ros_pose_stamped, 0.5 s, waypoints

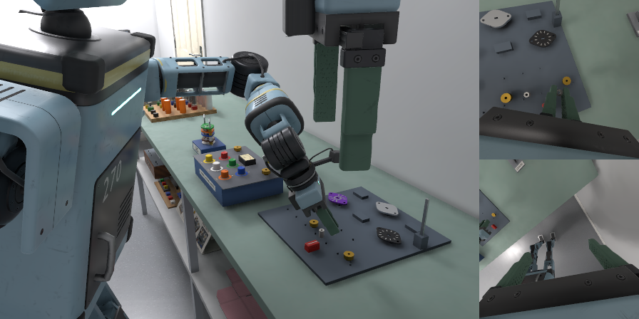R 398 -312 441, 0 0 -100, 0 -100 0, 110. L 493 118 78, 50 -5 -86, -11 -99 0, 11. Base. Camera 325 -639 547, -3 93 -37, 100 2 -4
right_pose: {position: {x: 0.3977, y: -0.3124, z: 0.4412}, orientation: {x: 1.000, y: 0.000, z: 0.000, w: 0.000}}
right_gripper: {position: 0.1100}
left_pose: {position: {x: 0.4929, y: 0.1184, z: 0.0778}, orientation: {x: 0.964, y: -0.053, z: 0.260, w: 0.013}}
left_gripper: {position: 0.0108}
base: {forward: 0.0000, left: 0.0000, turn_left: 0.000}

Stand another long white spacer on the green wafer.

right_pose: {position: {x: 0.3976, y: -0.3120, z: 0.4415}, orientation: {x: 1.000, y: 0.000, z: 0.000, w: 0.000}}
left_pose: {position: {x: 0.4823, y: 0.1862, z: 0.1369}, orientation: {x: 0.965, y: -0.053, z: 0.257, w: 0.013}}
left_gripper: {position: 0.0079}
base: {forward: -0.0001, left: 0.0000, turn_left: 0.000}
